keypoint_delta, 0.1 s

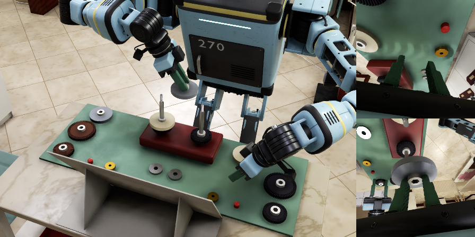R 17 710 995, 49 87 -5, 13 -1 99, 24. L 168 868 789, -39 86 32, -66 -1 -76, 40. Camera 1819, 0 65 76, 100 0 0

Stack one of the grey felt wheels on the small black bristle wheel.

R534508479505498520499499472 L547516492500500500500500500
